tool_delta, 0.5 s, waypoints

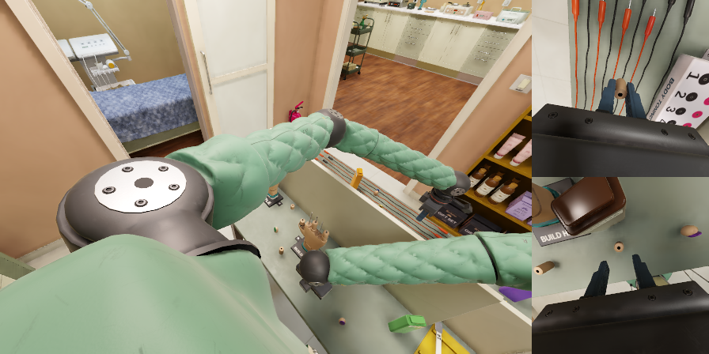R 152 783 230, 11 99 9, 60 0 -80, 40. L 640 753 483, 1 100 0, -80 1 -60, 18. Base. Head 53 46. Camera 1676, -1 73 69, 100 1 0

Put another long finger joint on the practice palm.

R500500500 L464564320499500500483 B500500500 E500500
